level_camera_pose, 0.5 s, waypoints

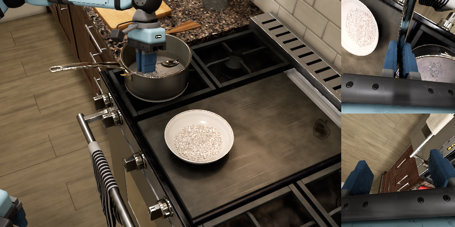R -252 581 260, 0 100 0, 33 0 95, 94. L -52 684 796, -1 90 -43, -63 33 70, 8. Camera 922, 1 73 68, 100 -2 0
R437645315500600500533500595094 L487671449499590457437533570008

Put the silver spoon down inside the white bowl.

L489672447475595480486517598000
